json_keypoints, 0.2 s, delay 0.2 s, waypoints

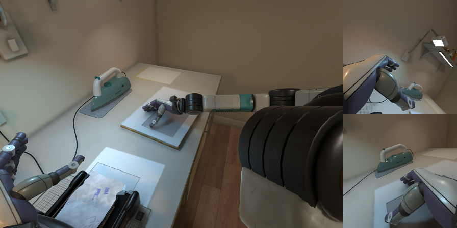R 573 284 43, -3 80 -60, 99 8 7, 93, tips 15 -10 122, 21 103 119, 4 105 123, -13 107 119, -29 103 98. L 251 523 267, 89 -44 -15, -46 -83 -32, 93, tips 15 10 122, 21 -103 119, 4 -105 123, -13 -106 119, -28 -102 98. Camera -15 364 521, 74 -24 -62, -30 -95 1
{"right": {"points": [576.5, 188.5, 114.5, 517.2, 279.7, 38.6, 629.6, 289.3, 46.5], "thumb": [15.0, -10.1, 121.9], "index": [21.3, 103.4, 119.1], "middle": [4.0, 105.1, 122.9], "ring": [-12.5, 106.6, 118.8], "little": [-28.7, 102.8, 97.7]}, "left": {"points": [144.5, 575.5, 284.7, 224.6, 475.9, 248.9, 277.1, 569.4, 285.1], "thumb": [15.0, 9.7, 122.0], "index": [21.3, -103.4, 119.1], "middle": [4.0, -104.9, 122.9], "ring": [-12.6, -105.6, 119.4], "little": [-28.3, -101.5, 98.4]}}

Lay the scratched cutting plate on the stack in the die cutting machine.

{"right": {"points": [560.4, 171.0, 112.6, 501.4, 263.5, 37.9, 614.0, 271.3, 44.3], "thumb": [14.8, -9.7, 122.0], "ring": [-14.2, 102.6, 120.6], "little": [-30.6, 98.2, 100.0]}, "left": {"points": [145.0, 575.3, 284.8, 225.0, 475.8, 248.9, 277.5, 569.2, 285.1]}}
